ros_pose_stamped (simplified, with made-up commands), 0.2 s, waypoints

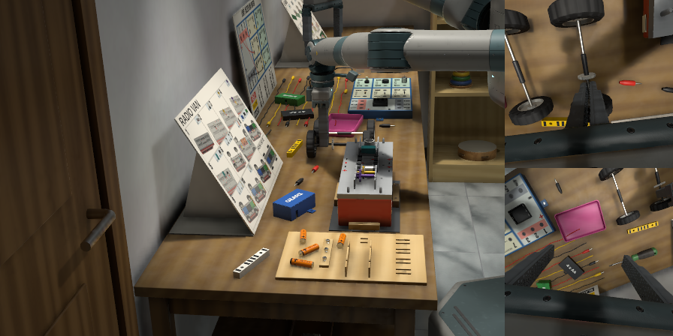R 489 -464 268, 0 0 -100, 82 58 0, 128. L 564 -204 55, 0 0 -100, 36 93 0, 5. Base. Camera 1076 1739 760, -14 -92 -36, -98 18 -6
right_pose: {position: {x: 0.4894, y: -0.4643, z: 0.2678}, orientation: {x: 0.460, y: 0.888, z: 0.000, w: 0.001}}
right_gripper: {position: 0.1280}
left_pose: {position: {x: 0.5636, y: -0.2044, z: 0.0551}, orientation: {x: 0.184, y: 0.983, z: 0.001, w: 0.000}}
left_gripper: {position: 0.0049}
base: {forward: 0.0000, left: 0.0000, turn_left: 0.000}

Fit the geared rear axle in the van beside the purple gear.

right_pose: {position: {x: 0.4891, y: -0.4641, z: 0.2681}, orientation: {x: 0.460, y: 0.888, z: 0.001, w: 0.001}}
left_pose: {position: {x: 0.5656, y: -0.1913, z: 0.1072}, orientation: {x: 0.184, y: 0.983, z: 0.001, w: -0.001}}
left_gripper: {position: 0.0000}
base: {forward: -0.0001, left: 0.0000, turn_left: 0.000}
